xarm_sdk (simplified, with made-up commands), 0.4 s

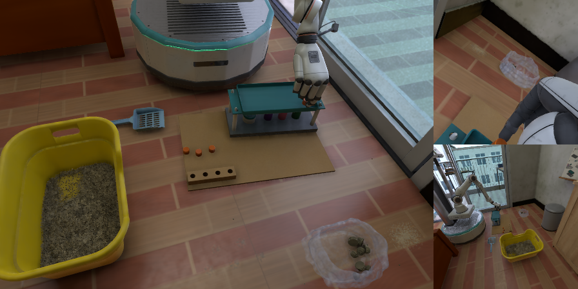R 557 315 185, 4 -1 -100, 100 5 4, 8, tips 20 45 176, 22 86 178, 10 63 95, -14 60 84, -31 58 76. Base. Camera 1289 -137 895, -61 11 -78, 14 99 4
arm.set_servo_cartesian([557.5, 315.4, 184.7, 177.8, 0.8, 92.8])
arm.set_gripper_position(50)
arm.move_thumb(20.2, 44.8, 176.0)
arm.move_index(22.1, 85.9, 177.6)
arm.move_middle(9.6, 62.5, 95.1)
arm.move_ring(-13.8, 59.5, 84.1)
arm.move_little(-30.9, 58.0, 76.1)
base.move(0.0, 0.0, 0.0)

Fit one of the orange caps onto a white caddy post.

arm.set_servo_cartesian([546.4, 374.0, 181.7, 177.9, 0.4, 90.1])
arm.set_gripper_position(0)
arm.move_thumb(20.6, 48.3, 175.1)
arm.move_index(22.4, 82.4, 176.7)
arm.move_middle(9.5, 62.4, 94.8)
arm.move_ring(-13.9, 59.7, 83.9)
arm.move_little(-30.5, 58.0, 76.0)
base.move(0.1, 0.1, 0.0)
